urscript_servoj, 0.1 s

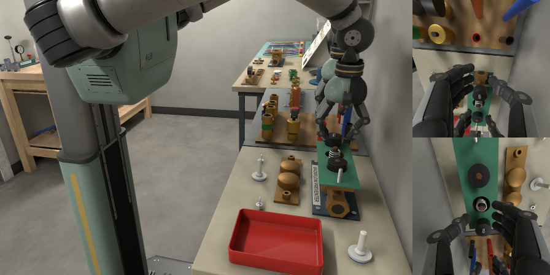R joints 111 -6 -123 70 -64 33 -13, 583 43 138, -2 1 -100, -100 0 2, 39, tips 0 -29 145, 23 28 147, 0 28 147, -23 28 147. L joints 115 27 -123 90 -70 23 -29, 580 186 151, -2 0 -100, 100 0 -2, 26, tips 0 23 145, 23 -21 146, 0 -21 146, -23 -21 146. Torso joints 764. Base. Camera 483 -725 468, -28 86 -42, 96 28 -5
servoj([1.9437, -0.1017, -2.1411, 1.2153, -1.1103, 0.5716, -0.2268]) # right
rq_move(176) # right
set_thumb([0.000, -0.029, 0.145]) # right
set_index([0.023, 0.028, 0.147]) # right
set_middle([0.000, 0.028, 0.147]) # right
set_ring([-0.023, 0.028, 0.147]) # right
servoj([2.0051, 0.4642, -2.1384, 1.5719, -1.2163, 0.4002, -0.5041]) # left
rq_move(202) # left
set_thumb([0.000, 0.023, 0.145]) # left
set_index([0.023, -0.021, 0.146]) # left
set_middle([0.000, -0.021, 0.146]) # left
set_ring([-0.023, -0.021, 0.146]) # left
set_torso([0.764])
set_base([0.000, 0.000, 0.0000])

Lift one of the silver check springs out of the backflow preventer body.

servoj([1.9444, -0.0965, -2.1423, 1.2182, -1.1100, 0.5709, -0.2297]) # right
rq_move(175) # right
servoj([2.0040, 0.4607, -2.1372, 1.5695, -1.2165, 0.4008, -0.5029]) # left
